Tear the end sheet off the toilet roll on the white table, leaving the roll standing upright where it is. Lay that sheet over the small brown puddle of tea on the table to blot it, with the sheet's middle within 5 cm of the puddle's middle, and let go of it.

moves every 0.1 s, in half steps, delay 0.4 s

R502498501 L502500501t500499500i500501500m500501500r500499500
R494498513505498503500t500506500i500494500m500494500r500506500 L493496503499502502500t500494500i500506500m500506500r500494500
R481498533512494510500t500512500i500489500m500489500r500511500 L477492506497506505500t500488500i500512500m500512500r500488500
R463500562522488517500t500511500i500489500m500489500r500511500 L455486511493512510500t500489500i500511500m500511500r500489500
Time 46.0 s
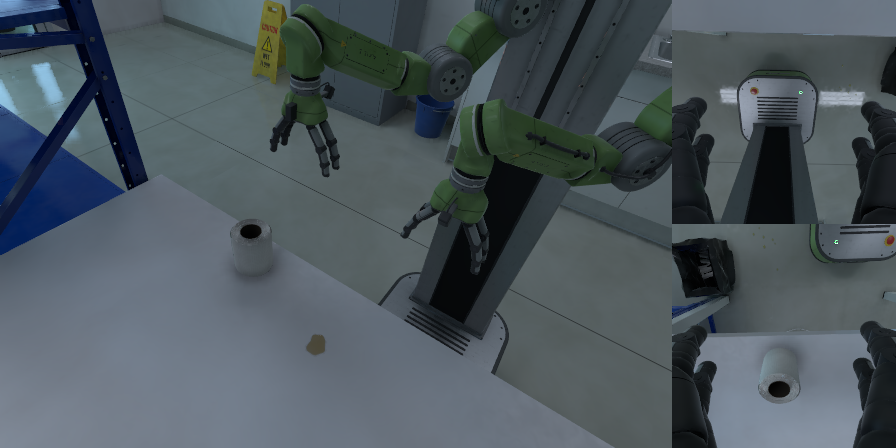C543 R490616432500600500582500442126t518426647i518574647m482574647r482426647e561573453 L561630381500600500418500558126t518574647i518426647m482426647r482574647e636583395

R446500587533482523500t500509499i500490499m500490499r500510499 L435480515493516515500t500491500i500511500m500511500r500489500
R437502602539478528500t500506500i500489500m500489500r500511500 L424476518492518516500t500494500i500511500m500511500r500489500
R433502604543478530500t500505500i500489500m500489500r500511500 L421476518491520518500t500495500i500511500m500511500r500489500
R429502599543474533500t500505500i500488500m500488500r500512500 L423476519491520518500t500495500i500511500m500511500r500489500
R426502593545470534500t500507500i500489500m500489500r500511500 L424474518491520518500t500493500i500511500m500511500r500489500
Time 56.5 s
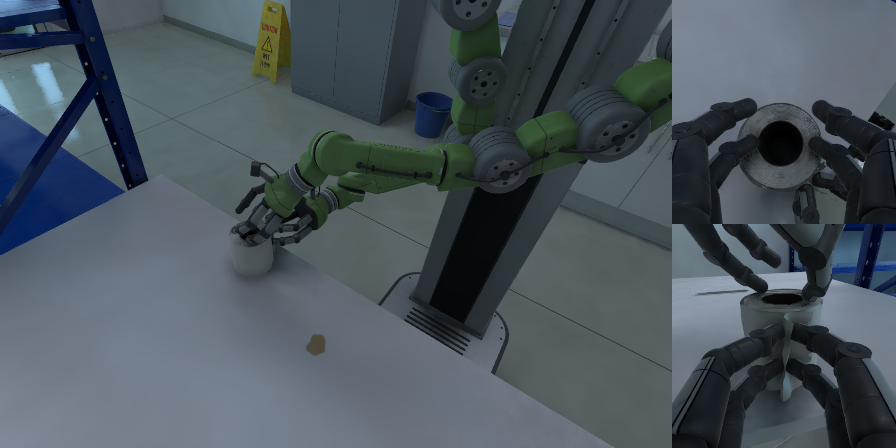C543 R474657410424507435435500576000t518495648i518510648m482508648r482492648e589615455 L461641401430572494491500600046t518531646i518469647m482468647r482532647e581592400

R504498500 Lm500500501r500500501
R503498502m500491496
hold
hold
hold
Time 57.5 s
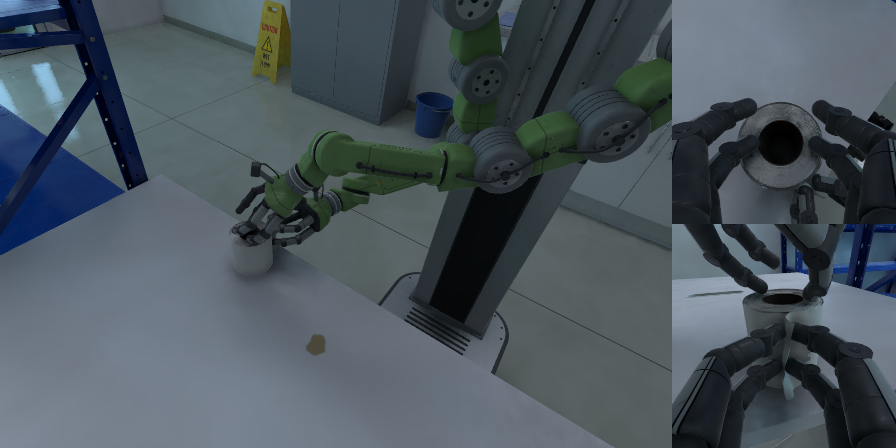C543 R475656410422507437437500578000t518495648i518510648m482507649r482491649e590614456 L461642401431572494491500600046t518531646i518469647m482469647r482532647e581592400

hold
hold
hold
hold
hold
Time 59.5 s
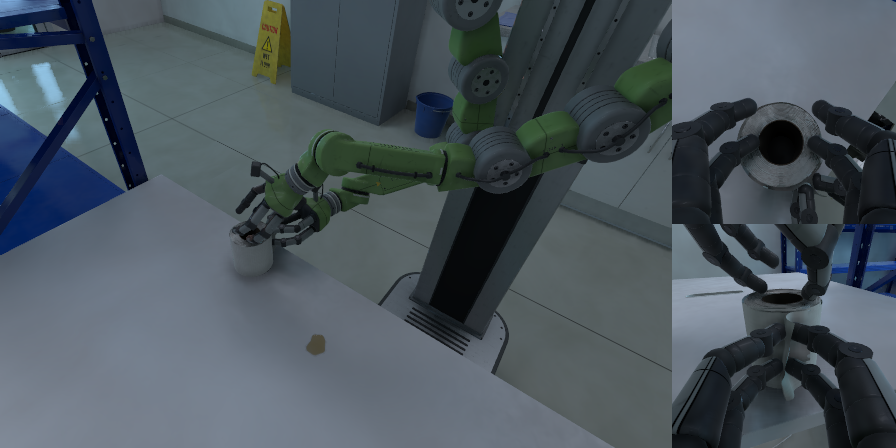C543 R475657410422507437437500578000t518495648i518510648m482507649r482491649e590614456 L461641401431572494491500600046t518531646i518469647m482469647r482531647e581592400

Lm500500499
hold
hold
hold
Lm500500501r500501501
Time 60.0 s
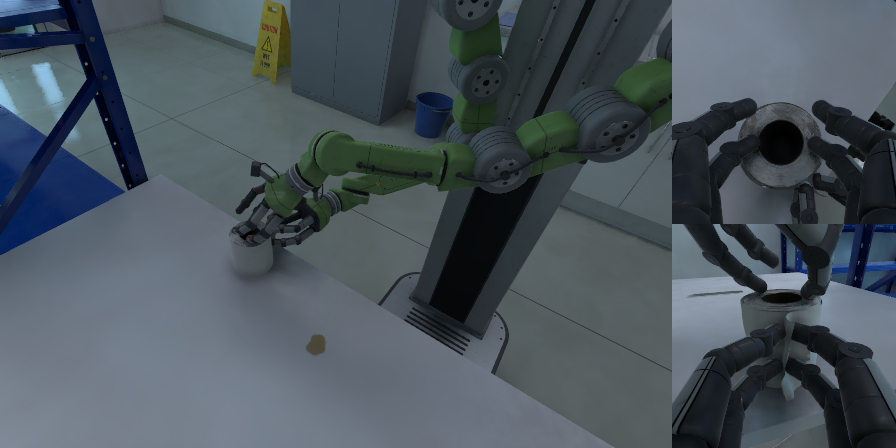C543 R475657410422507437437500578000t518495648i518510648m482507649r482491649e590614456 L461641401431572493491500600046t518531646i518469647m482469647r482531646e581592400

hold
hold
hold
hold
hold
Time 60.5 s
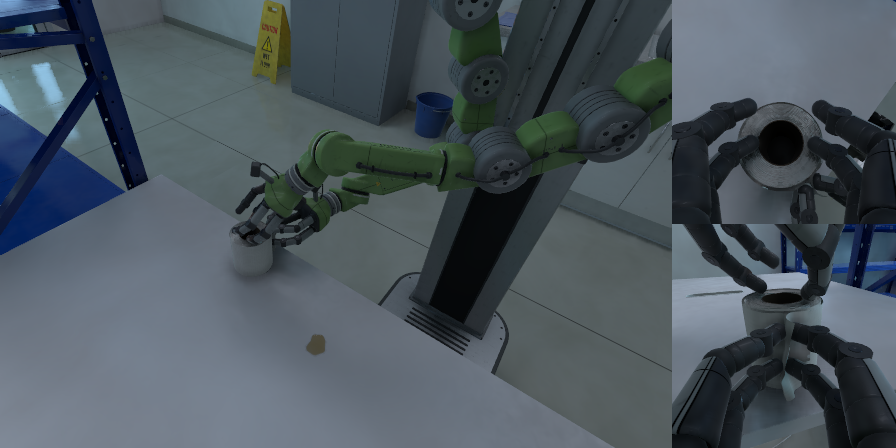C543 R474657410422507437437500578000t518495648i518510648m482507649r482491649e590614456 L461642401431572494491500600046t518531646i518469647m482469646r482531646e581592400

hold
hold
hold
R503502502t500506497i500490496m500489495r500512495 Lr500501500
R506506506t500511494i500482492m500482491r500520491
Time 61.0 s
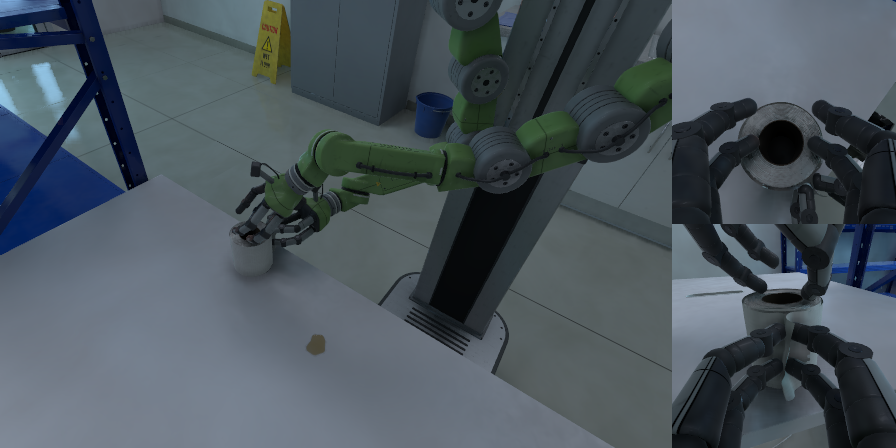C543 R475657410422507437437500578000t518495648i518510648m482507649r482491649e590614456 L461642401431572494491500600046t518531646i518469647m482469647r482531647e581592400

R509510513t500517491i500474487m500473485r500528485 Lm500499500
R510514518500498500500t500519489i500471484m500470482r500531482
R512516522500492500500 Lr500502500
R513516528500488500500i500472485 Lm500499501
R514512530500484500500
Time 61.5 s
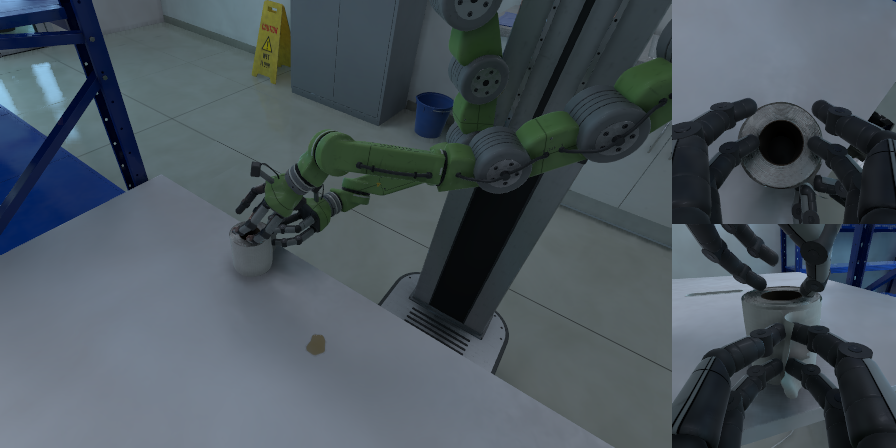C543 R475658411422507437437500578000t518495647i518510647m482507648r482492648e590614455 L461642401431572494491500600046t518531646i518469647m482469647r482531647e581592400

R515510529500480500500m500470483 Lr500501501
R514504530500476500500
R514500533500474500500
R516500534501472498500
R516500534502470501500
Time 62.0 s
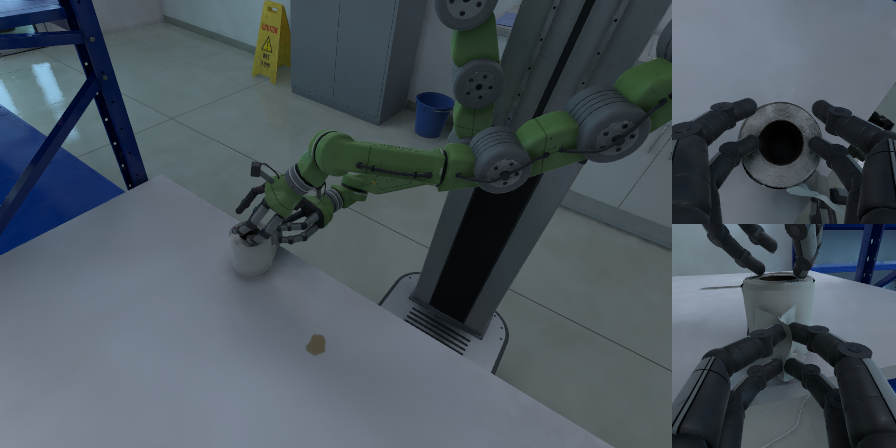C543 R479662418430507429429500570000t518495647i518509647m482507648r482492648e586616447 L461642401431572494491500600046t518531646i518469647m482469647r482532646e581592400

R513496532502470501500 Lm500499500r500501500
R510494528502474501500
R508494517500484500500
hold
hold
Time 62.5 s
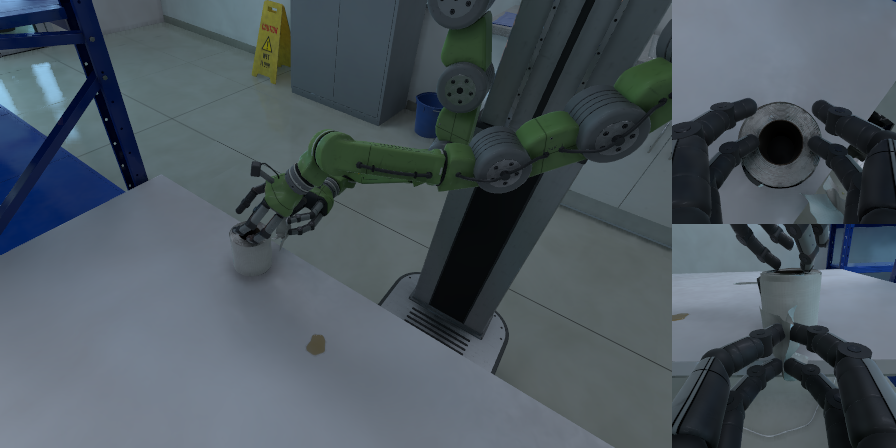C543 R483662426448507415415500552000t518495647i518509647m482507648r482492648e573618447 L461642401431572494491500600046t518531646i518469647m482469647r482531647e581592400

hold
hold
hold
hold
Lr500500499
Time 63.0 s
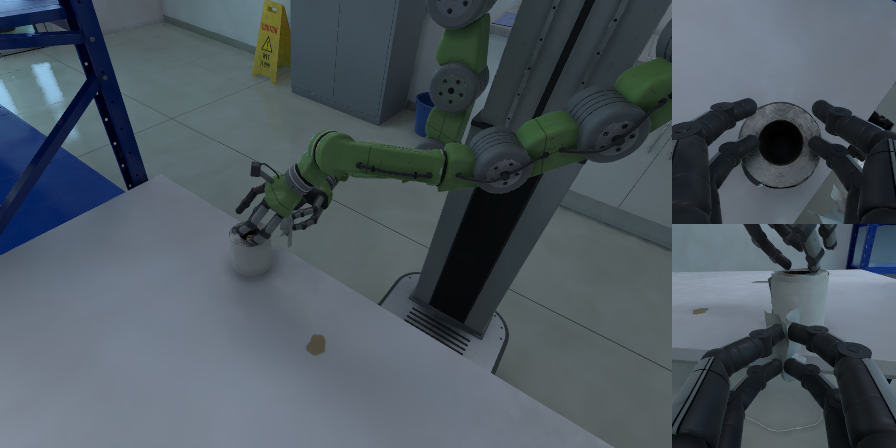C543 R484661428454507411411500546000t518495647i518509647m482506648r482492648e569619448 L461642401431572494491500600046t518531646i518469647m482469646r482532647e581592400

Lr500500499
Lr500499500
Lr500500501
hold
Lm500499501
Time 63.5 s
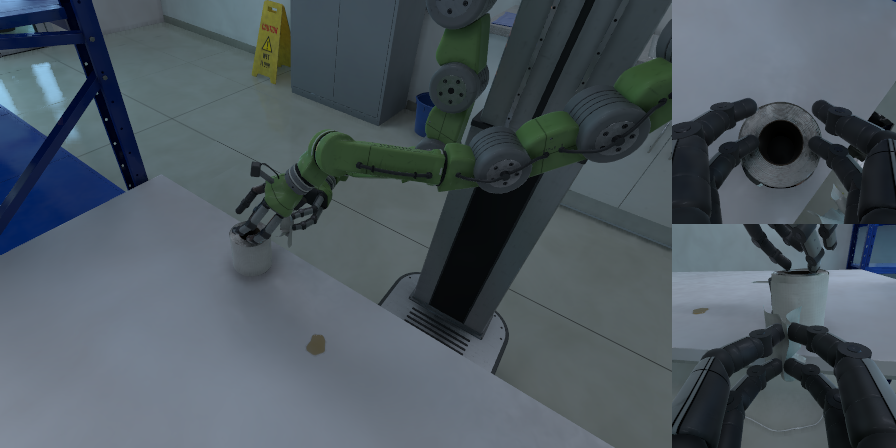C543 R484661428454507411411500546000t518495647i518509647m482506648r482492648e569619448 L461642401431572494491500600046t518531646i518469647m482469646r482531646e581592400

hold
hold
hold
hold
hold
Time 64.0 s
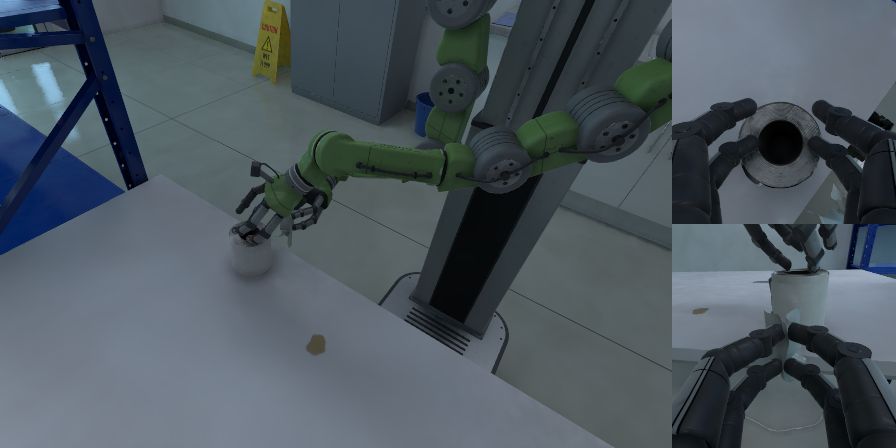C543 R484661428454507411411500546000t518495647i518509647m482506648r482492648e569619448 L461641401431572494491500600046t518531646i518469647m482469647r482531647e581592400

hold
hold
hold
hold
Lm500499500
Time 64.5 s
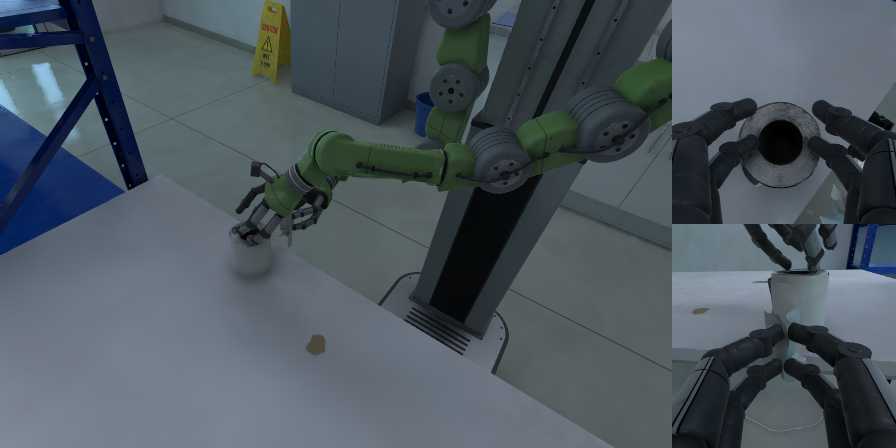C543 R484661428454507411411500546000t518495647i518509647m482506648r482492648e569619448 L461641401431572494491500600046t518531646i518469647m482469647r482531647e581592400

hold
hold
hold
hold
hold
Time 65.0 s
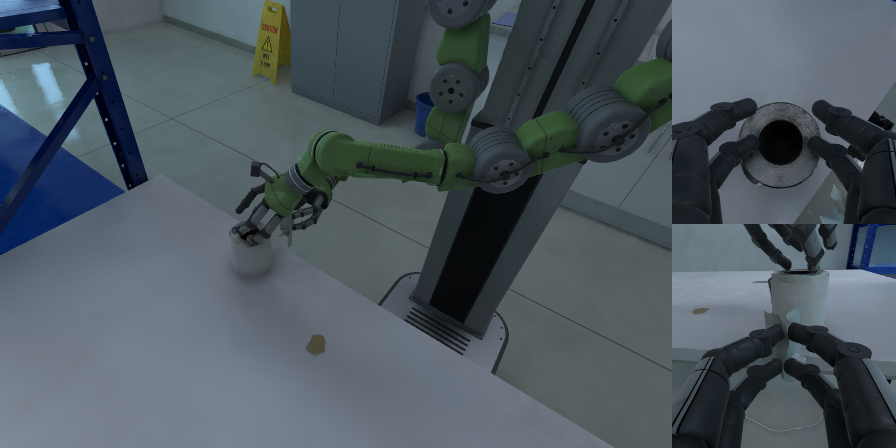C543 R484661428454507411411500546000t518495647i518509647m482506648r482492648e569619448 L461641401431572494491500600046t518531646i518469647m482469647r482531647e581592400

hold
hold
hold
hold
Lr500500499
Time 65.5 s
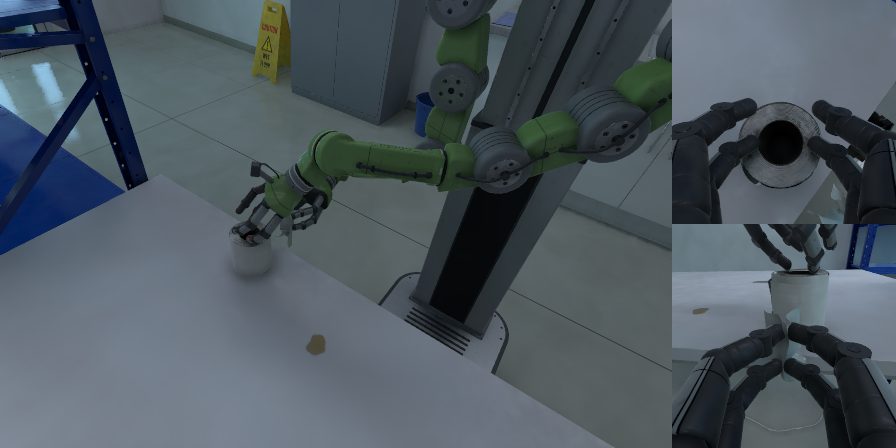C543 R484661428454507411411500546000t518495647i518509647m482506648r482492648e569619448 L461642401431572494491500600046t518531646i518469647m482469646r482531647e581592400

hold
hold
hold
Lm500499501r500500501
hold
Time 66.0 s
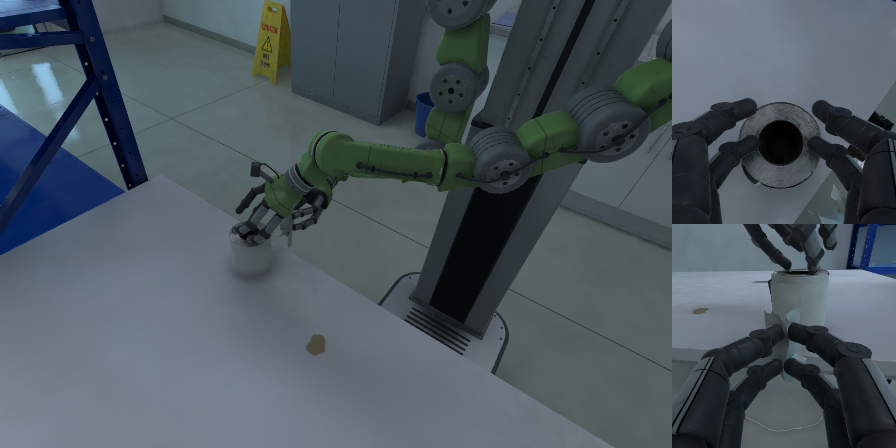C543 R484661428454507411411500546000t518495647i518509647m482506648r482492648e569619448 L461642401431572494491500600046t518531646i518469647m482469646r482531646e581592400

hold
hold
hold
Lr500501500
hold
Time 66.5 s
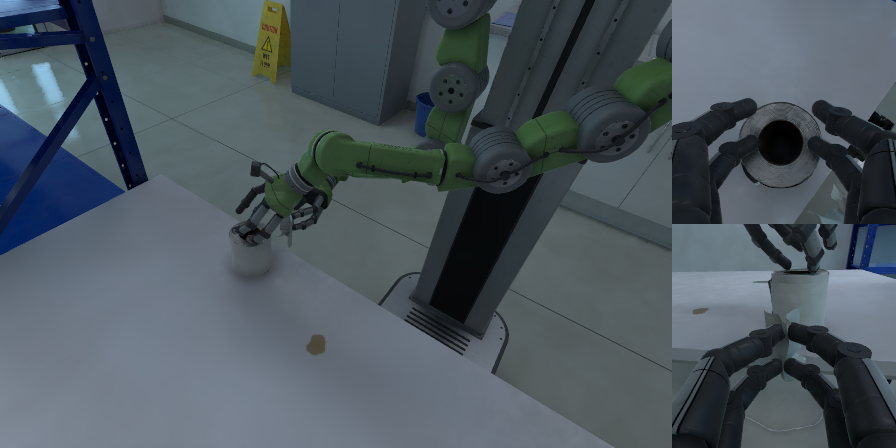C543 R484661428454507411411500546000t518495647i518509647m482506648r482492648e569619448 L461641401431572494491500600046t518531646i518469647m482469647r482531646e581592400

hold
hold
hold
hold
hold
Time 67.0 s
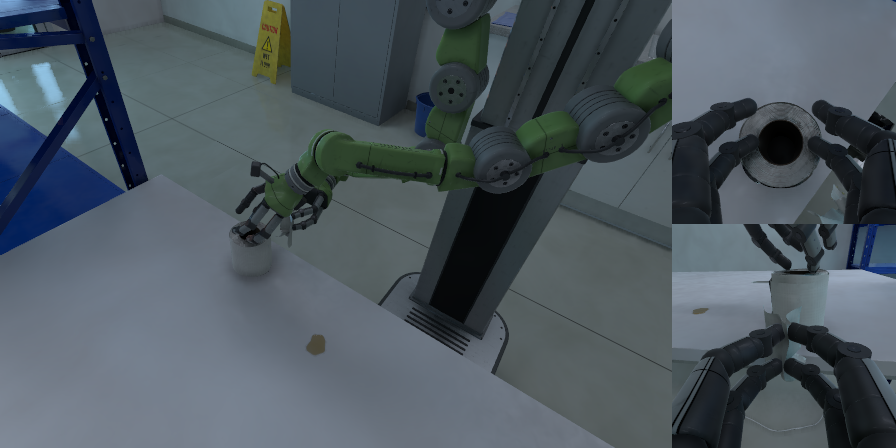C543 R484661428454507411411500546000t518495647i518509647m482506648r482492648e569619448 L461641401431572494491500600046t518531646i518469647m482469647r482531646e581592400

hold
Lr500501501
hold
Lm500499500
hold
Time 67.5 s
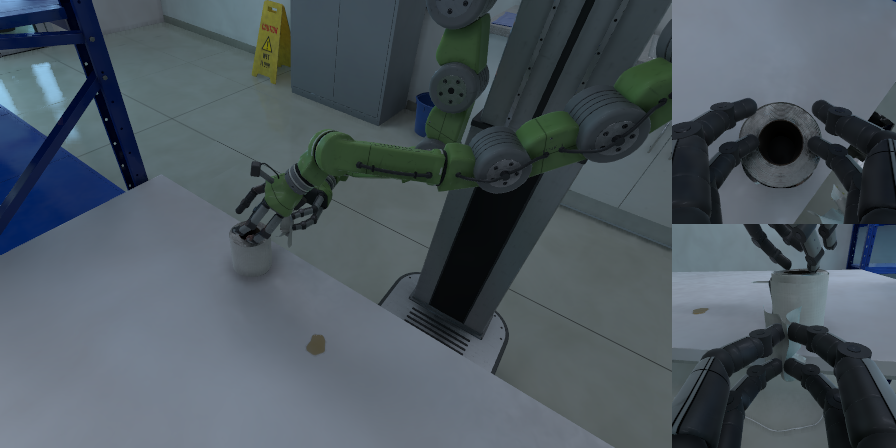C543 R484661428454507411411500546000t518495647i518509647m482506648r482492648e569619448 L461641401431572494491500600046t518531646i518469647m482469647r482531646e581592400

Lr500501500
hold
hold
hold
hold
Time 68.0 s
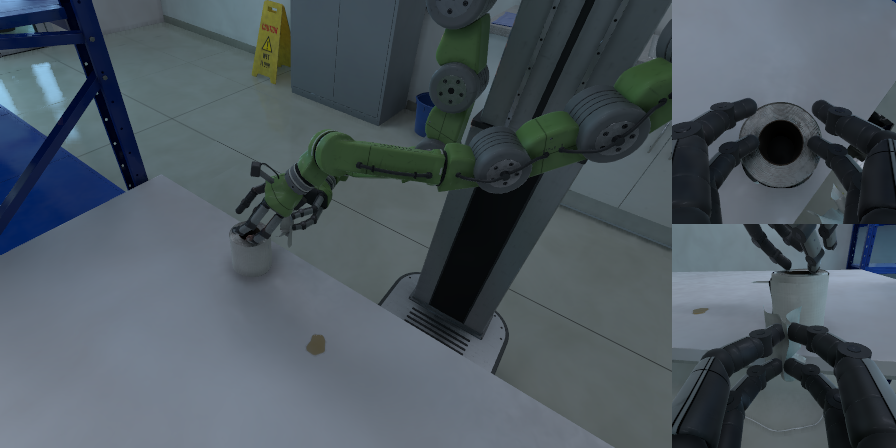C543 R484661428454507411411500546000t518495647i518509647m482506648r482492648e569619448 L461642401431572494491500600046t518531646i518469647m482469646r482531647e581592400

hold
hold
hold
hold
R506494494506496499500 L506478499500500504500
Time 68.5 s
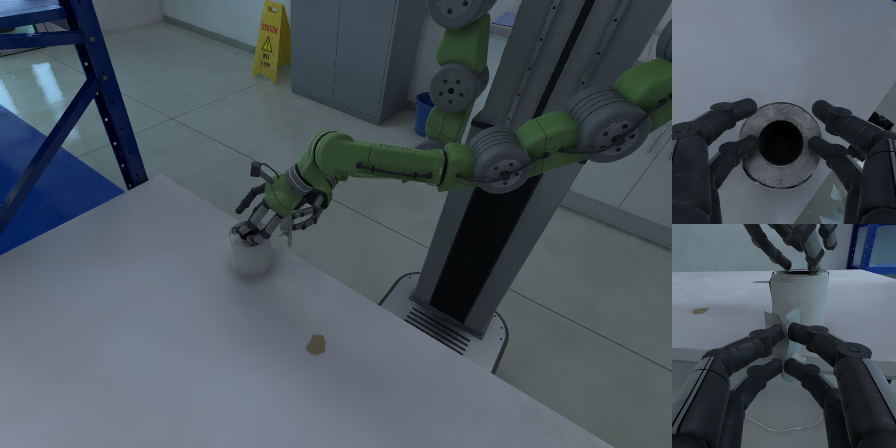C543 R484661428454507411411500546000t518495647i518509647m482506648r482492648e569619448 L461642401431572494491500600046t518531646i518469647m482469646r482531647e581592400

R511486486512490496500 L508450495499500509500m500499501
R518478471519482496500 L524424477497498515500
R524472463525476495500 L547428457499494513500m500501500r500499500
R529470459528474494500 L567450436499492509500
R528470461529474492500 L575474425501490503500
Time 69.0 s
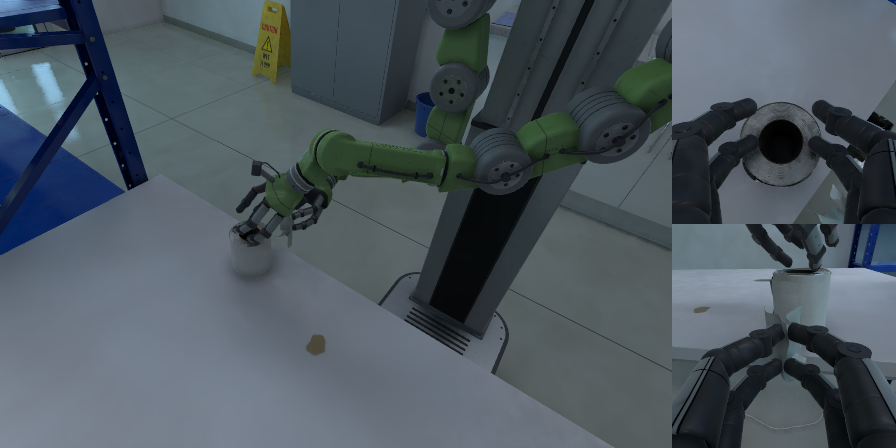C543 R485660427457511410410499543000t518495647i518509647m482506648r482492648e571618448 L461637401429570494491500600046t518531646i518469647m482468647r482532647e584593400

R525470461529474492500 L582492417501488498500
R523470460529474492500 L582496417499488497500
R524472456529474492500 L582496417499488497500
R524472451529478492500 L583494416499488497500
R519476438533484493500 L583494416499488497500
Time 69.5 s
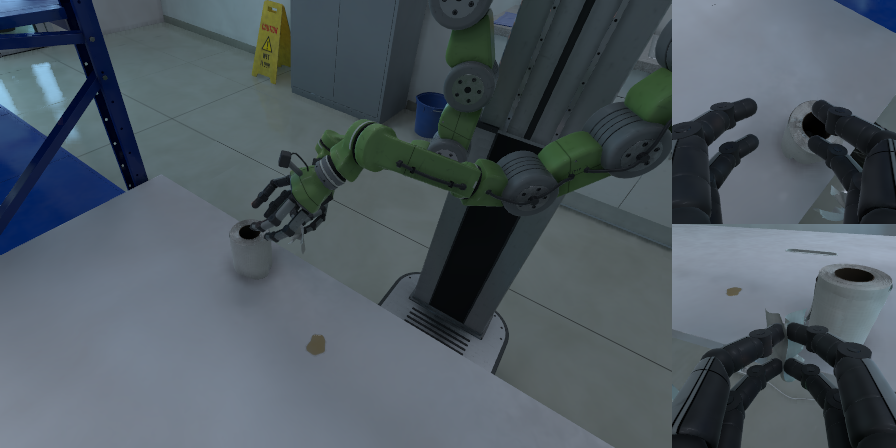C543 R491654417478535409403497522000t518495647i518509647m482506648r482491649e576617448 L477626385425565488484499599046t518531646i518469647m482469647r482531647e599603395

R513480428535492494500 L583496416499488497500
R505484418537500495500 L583496416500488500500
R502486416537506498500 L582496417500484500500
R500486412537508498500 L580494416498480499500
R500490412537508498500 L579496415497478501500
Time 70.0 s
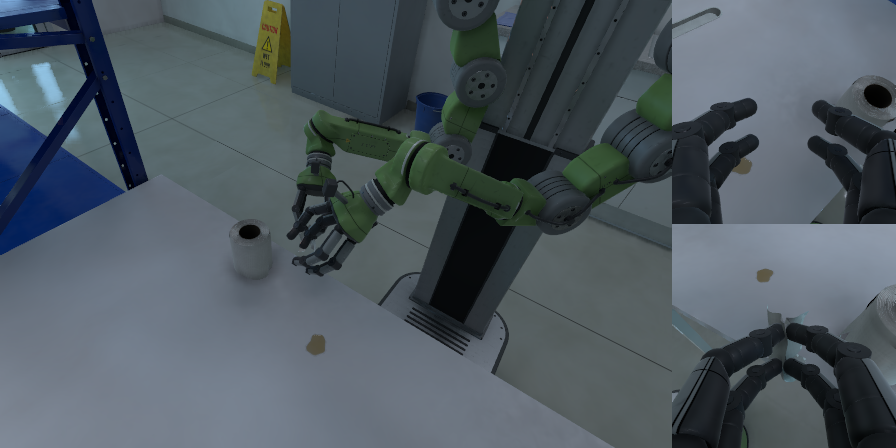C543 R496649403496561421400501506000t518495647i518509647m482506648r482491649e576616453 L498625363428566481475500597046t518531646i518469647m482469647r482531647e614608390

R496494410535508497500 L580496413496476502500
R496500407537510495500 L580496413498474503500
R493506407535512494500 L579494415498474503500
R491510406535512494500 L579496415499474502500
R490512408535512494500 L579496415497476501500
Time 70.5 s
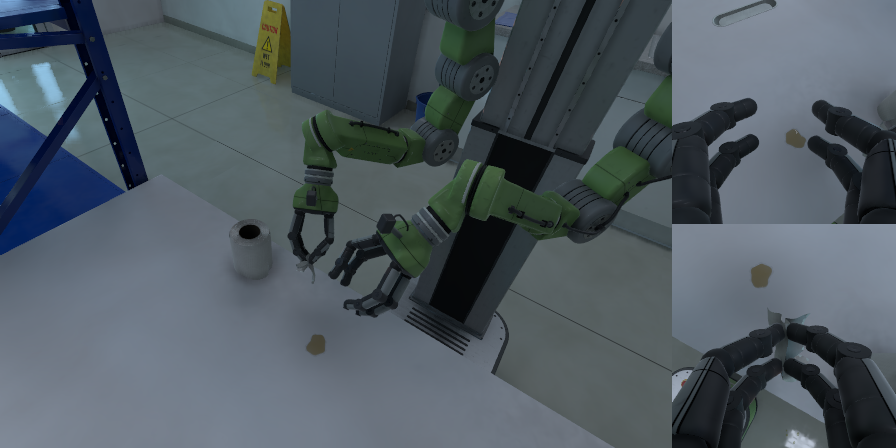C543 R496647381494584446401501512000t518495647i518509647m482506648r482491649e563615454 L518624341431565469459500591046t518531646i518469647m482469647r482531647e627611389

R490510408535512494500 L576496416496476502500
R494510425529510495500 L569496426498476503500
R499510442522508495500 L560496436498480503500
R517520466 L548496452497484501500
R535532482503502499500 L533496467498488499500
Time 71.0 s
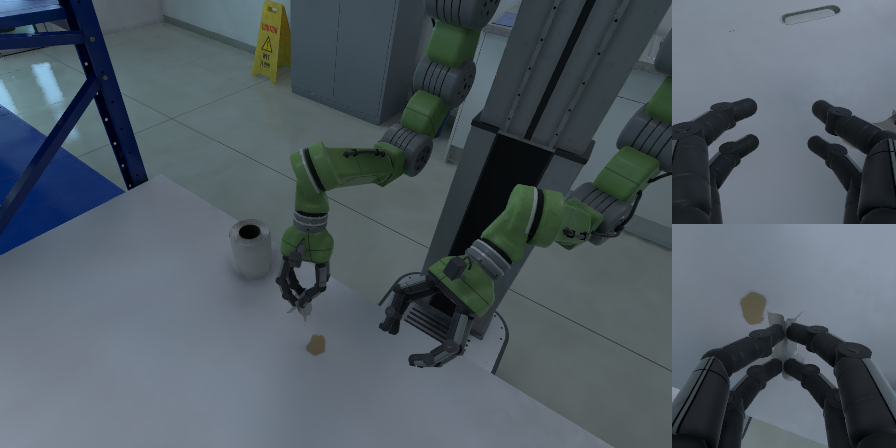C543 R493651357495597477403501523000t518495647i518509647m482506648r482491649e543609430 L538623318438563454441500581046t518531646i518469647m482469647r482531647e634612390

R542538494 L517496485
R540536493
R538536493 L502500501
R533534493
R529528492
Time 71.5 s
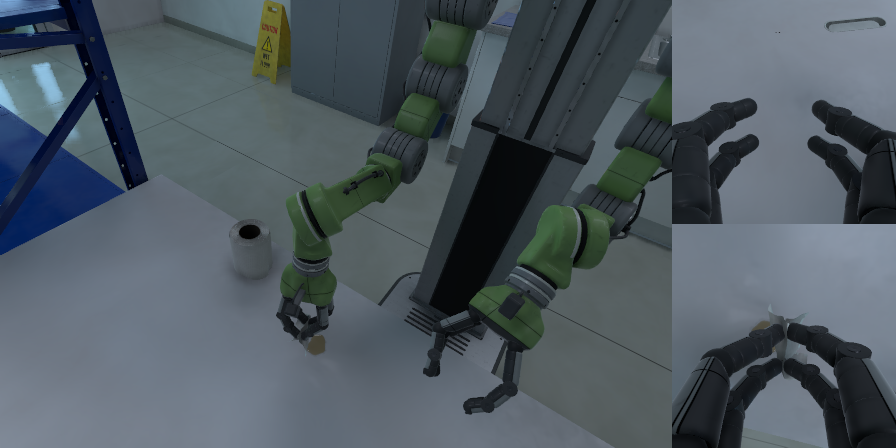C543 R498657348497599488404500526000t518495647i518509647m482506648r482491649e541605421 L548622306443562446431500573046t518531646i518469647m482469647r482531647e636612390

R525522495
R519514496
R513510499
R507504500
hold
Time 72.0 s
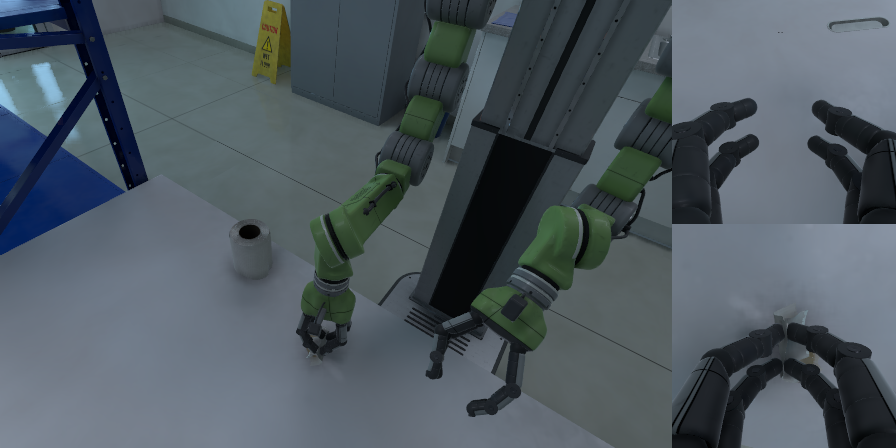C543 R506666346497599487404500526000t518495647i518509647m482506648r482491649e545608422 L548622306443562446431500573046t518531646i518469647m482469647r482531647e636612390

hold
hold
hold
hold
L501498503
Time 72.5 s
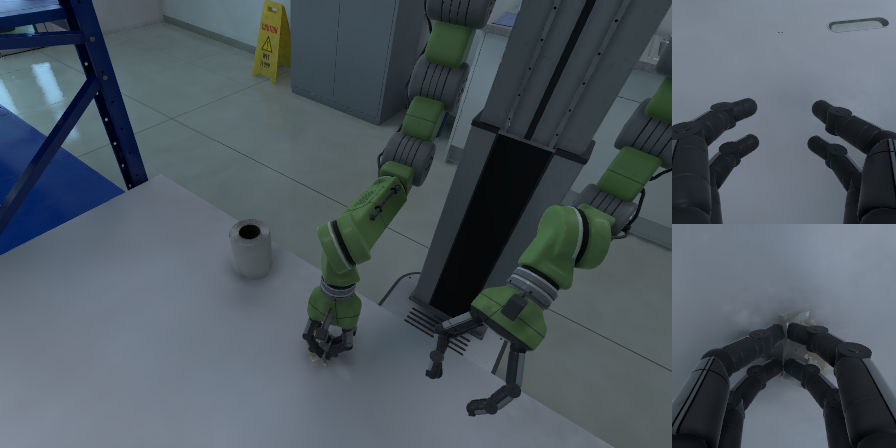C543 R508667345497599487404500526000t518495647i518509647m482506648r482491649e546608422 L548622306443562446431500573046t518531646i518469647m482469647r482531647e636612390

hold
hold
hold
Rt501516491i500477488m500476486r500527485
R503500502t501498497i500496496m500496495r500506494
